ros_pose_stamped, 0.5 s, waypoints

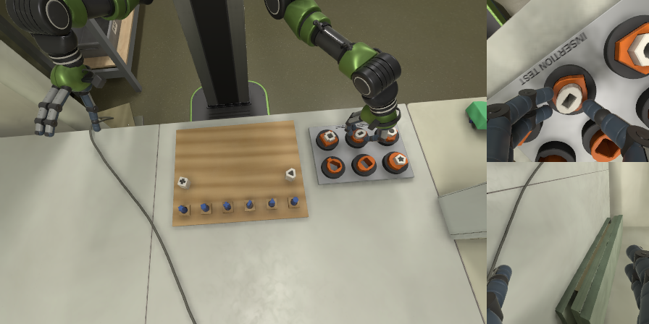R 460 -316 255, 82 -21 -53, 51 -13 85, 126, tips 0 -75 146, 12 74 147, -12 74 147. L 450 445 59, -5 -3 -100, 65 76 -6, 33, tips 0 25 146, 12 -24 147, -12 -25 147. Base. Camera 771 99 742, -36 -3 -93, 7 100 -6
right_pose: {position: {x: 0.4598, y: -0.3165, z: 0.2553}, orientation: {x: 0.691, y: 0.535, z: 0.299, w: 0.384}}
right_gripper: {position: 0.1261}
right_thumb: {thumb_x: 0.0000, thumb_y: -0.0749, thumb_z: 0.1456}
right_index: {index_x: 0.0115, index_y: 0.0737, index_z: 0.1467}
right_middle: {middle_x: -0.0115, middle_y: 0.0737, middle_z: 0.1467}
left_pose: {position: {x: 0.4497, y: 0.4446, z: 0.0586}, orientation: {x: -0.346, y: -0.938, z: 0.023, w: 0.017}}
left_gripper: {position: 0.0327}
left_thumb: {thumb_x: 0.0000, thumb_y: 0.0253, thumb_z: 0.1460}
left_index: {index_x: 0.0115, index_y: -0.0244, index_z: 0.1468}
left_middle: {middle_x: -0.0115, middle_y: -0.0247, middle_z: 0.1470}
base: {forward: 0.0000, left: 0.0000, turn_left: 0.000}

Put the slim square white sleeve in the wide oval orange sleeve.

right_pose: {position: {x: 0.4598, y: -0.3165, z: 0.2553}, orientation: {x: 0.691, y: 0.537, z: 0.297, w: 0.383}}
right_index: {index_x: 0.0115, index_y: 0.0736, index_z: 0.1468}
right_middle: {middle_x: -0.0115, middle_y: 0.0736, middle_z: 0.1468}
left_pose: {position: {x: 0.4607, y: 0.3860, z: 0.0818}, orientation: {x: -0.346, y: -0.938, z: 0.023, w: 0.017}}
left_thumb: {thumb_x: 0.0000, thumb_y: 0.0262, thumb_z: 0.1460}
left_index: {index_x: 0.0115, index_y: -0.0245, index_z: 0.1467}
left_middle: {middle_x: -0.0115, middle_y: -0.0249, middle_z: 0.1469}
base: {forward: 0.0000, left: 0.0000, turn_left: -0.001}
